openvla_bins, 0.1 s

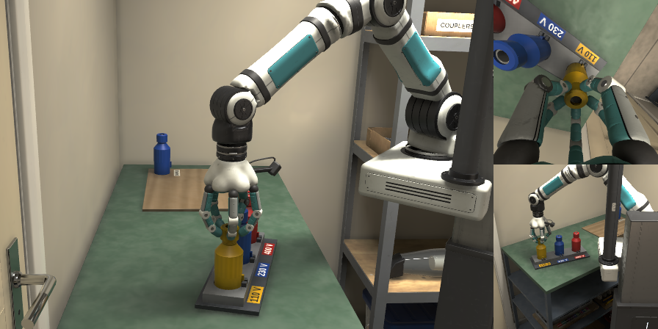R -35 130 1098, -3 96 28, -48 23 -85, 33, tips 0 -24 146, 24 -8 146, 15 20 146, -14 20 146, -23 -8 146. Base. Camera 581, 4 -96 -27

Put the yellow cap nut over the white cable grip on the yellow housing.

128 128 128 126 168 141 29 128 128 128 128 128 128 128 128 128 128 128 128 128 128 128 128 128 128
